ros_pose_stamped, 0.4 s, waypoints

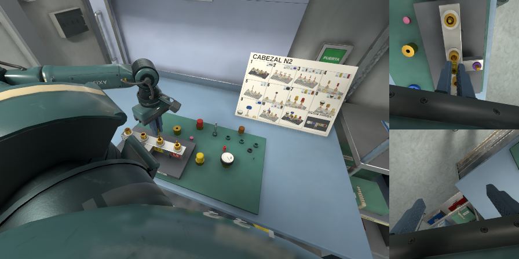R 358 -214 330, 0 0 -100, 0 100 0, 110. L 261 441 149, -1 1 -100, -99 -14 1, 10. Base. Head 47 46. Camera 84 59 563, 47 51 -72, 73 -68 0
right_pose: {position: {x: 0.3576, y: -0.2138, z: 0.3301}, orientation: {x: 0.000, y: 1.000, z: 0.000, w: 0.000}}
right_gripper: {position: 0.1100}
left_pose: {position: {x: 0.2611, y: 0.4409, z: 0.1494}, orientation: {x: -0.754, y: 0.656, z: 0.005, w: 0.001}}
left_gripper: {position: 0.0104}
base: {forward: 0.0000, left: 0.0000, turn_left: 0.000}
head: {pan: 0.823, tilt: 0.799}

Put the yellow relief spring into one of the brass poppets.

right_pose: {position: {x: 0.3576, y: -0.2137, z: 0.3301}, orientation: {x: 0.000, y: 1.000, z: 0.000, w: 0.000}}
left_pose: {position: {x: 0.2619, y: 0.4403, z: 0.1315}, orientation: {x: -0.754, y: 0.657, z: 0.005, w: 0.001}}
left_gripper: {position: 0.0076}
base: {forward: 0.0001, left: 0.0000, turn_left: 0.000}
